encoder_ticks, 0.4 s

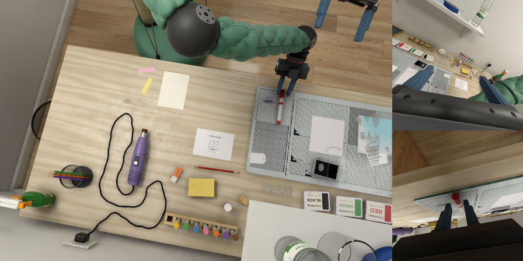R joints 85 4 -125 83 -125 84 -41, 812 42 35, 47 -49 -73, 71 70 -1, 28. L joints 34 21 -19 118 -126 72 10, 800 69 430, 58 -71 -39, -67 -69 28, 110. Torso joints 773. Camera 899 -433 1038, -15 11 -98, 57 82 0
3010,2095,623,2995,623,3009,1586,28,2437,2285,1836,3394,609,2867,2164,110,773

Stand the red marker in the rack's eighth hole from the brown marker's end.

3000,2093,619,2987,616,3003,1590,28,2437,2285,1836,3394,609,2867,2164,110,773
